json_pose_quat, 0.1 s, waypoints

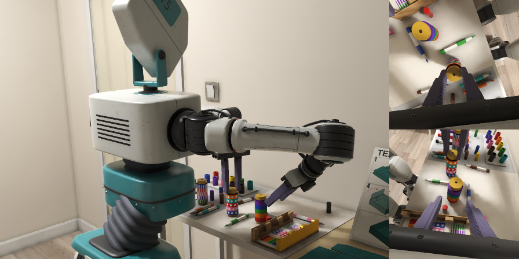R 415 -183 100, 0 71 -71, 100 0 0, 58. L 393 -8 104, 0 0 -100, -96 29 0, 35. Base. Camera -676 -1018 618, 65 73 -20, 74 -67 -4
{"right": {"position": [0.415, -0.183, 0.100], "rotation": [0.270, -0.654, -0.652, -0.271], "gripper": 0.058}, "left": {"position": [0.393, -0.008, 0.104], "rotation": [0.000, -0.595, 0.804, 0.000], "gripper": 0.035}, "base": [0.000, 0.000, 0.000]}

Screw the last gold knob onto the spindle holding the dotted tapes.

{"right": {"position": [0.414, -0.183, 0.100], "rotation": [0.268, -0.654, -0.655, -0.266]}, "left": {"position": [0.393, -0.008, 0.100], "rotation": [0.000, -0.592, 0.806, 0.001], "gripper": 0.024}}
